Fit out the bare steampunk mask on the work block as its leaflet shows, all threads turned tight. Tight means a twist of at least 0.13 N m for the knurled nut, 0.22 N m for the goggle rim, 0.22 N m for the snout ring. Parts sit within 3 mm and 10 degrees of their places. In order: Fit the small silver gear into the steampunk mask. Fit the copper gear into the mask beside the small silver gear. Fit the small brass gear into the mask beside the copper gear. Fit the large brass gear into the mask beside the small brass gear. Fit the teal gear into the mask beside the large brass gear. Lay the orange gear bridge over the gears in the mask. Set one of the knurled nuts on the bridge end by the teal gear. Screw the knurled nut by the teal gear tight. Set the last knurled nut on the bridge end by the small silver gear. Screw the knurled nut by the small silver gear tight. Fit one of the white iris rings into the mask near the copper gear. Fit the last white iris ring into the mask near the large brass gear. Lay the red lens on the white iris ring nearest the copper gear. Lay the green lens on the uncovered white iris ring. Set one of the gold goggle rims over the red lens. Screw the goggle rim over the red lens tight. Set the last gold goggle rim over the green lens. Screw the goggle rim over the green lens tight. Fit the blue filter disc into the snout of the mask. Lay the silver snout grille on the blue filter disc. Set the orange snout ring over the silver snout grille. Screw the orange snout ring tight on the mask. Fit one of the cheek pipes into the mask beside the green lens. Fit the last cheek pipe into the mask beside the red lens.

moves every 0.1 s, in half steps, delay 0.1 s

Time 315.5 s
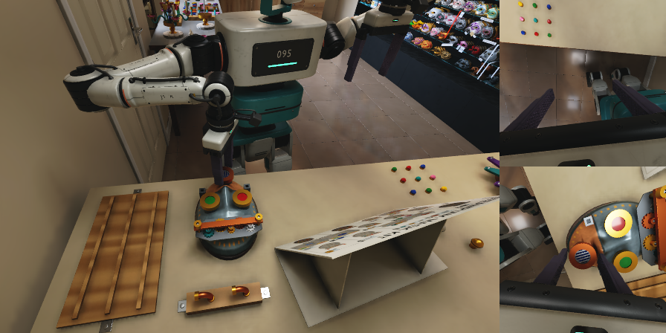C545 R487627370500600500471500404067e412567378 L596577432500600500407500462128e644529487

hold
hold
hold
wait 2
R500500500500506500493
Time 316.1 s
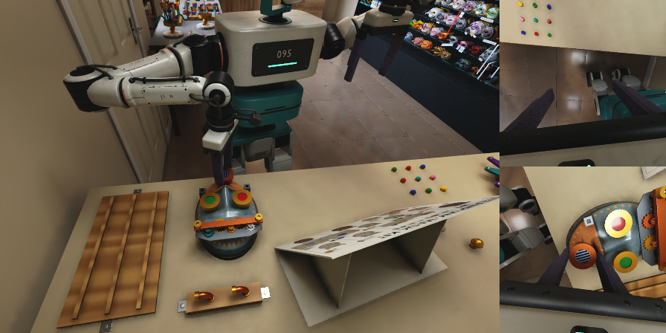C545 R487627370500600500471500404059e412567378 L596577432500600500407500462128e644529487

R500500500500532500504
R500500500500562500500
R500500502500586500500
R500500502500600500500
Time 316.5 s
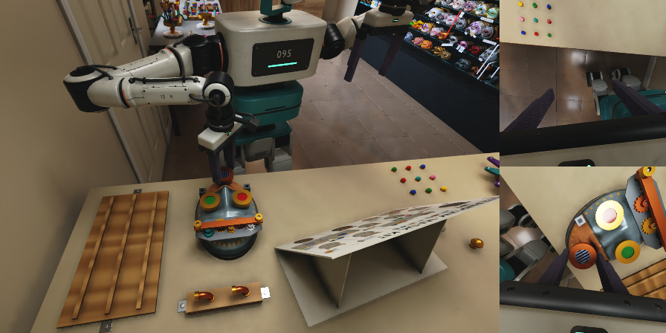C545 R487627370500600500434500425059e412567378 L596577432500600500407500462128e644529487

R500500502500606500500
R500500502500608500500e500494500
R500500502500610500500
R500500502500610500500
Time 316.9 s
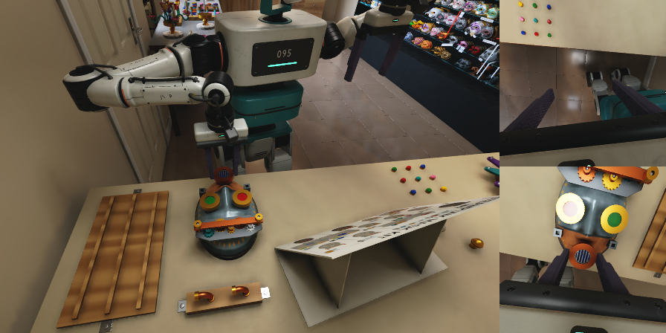C545 R487627370500600499400500498059e412567378 L596577432500600500407500462128e644528486

R502500502502608500500
R502500502502604500500
R502500502500592500500
R502500502500576500500e500492498
